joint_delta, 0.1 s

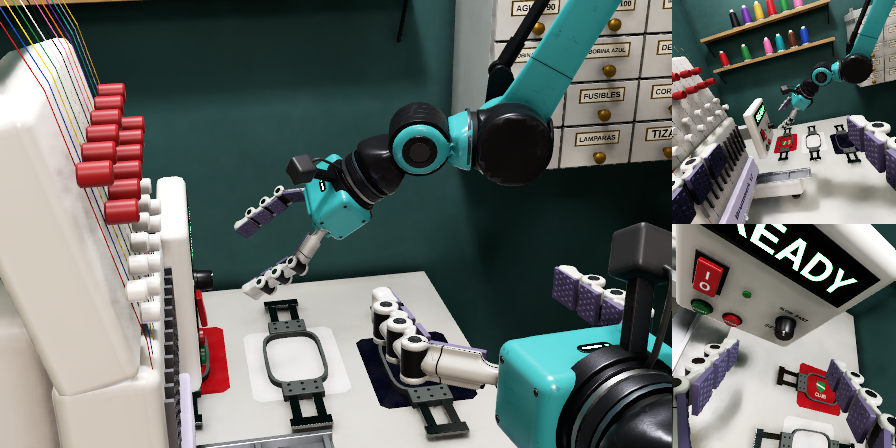R joints 14 44 152 -6 38 159, 709 -365 1075, 74 -26 -62, 0 -93 38, 90. L joints 20 43 137 86 103 87, 599 118 1266, 12 -99 -7, -99 -12 -4, 116. Torso joints 321. Camera 773 597 1533, -16 -90 -40, -98 18 -1

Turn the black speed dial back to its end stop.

R498417513498501503500 L500500500500499500500
